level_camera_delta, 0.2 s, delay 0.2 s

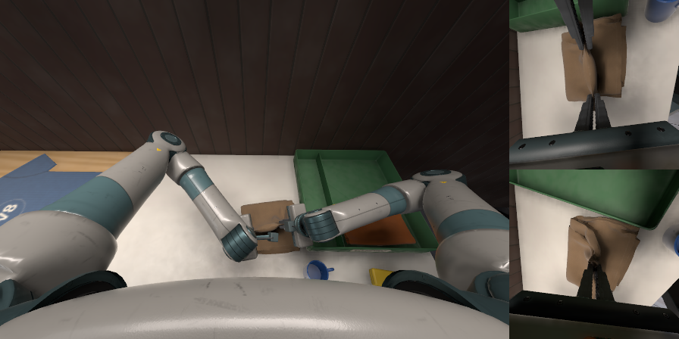R 114 686 215, -22 93 30, 14 33 -93, 7. L -15 686 187, 9 93 35, 19 33 -92, 6. Base. Head 0 54. Camera 815, 0 82 58, 100 0 0

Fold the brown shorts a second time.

R505542471507498502500 L504541470507498502498 B500500500
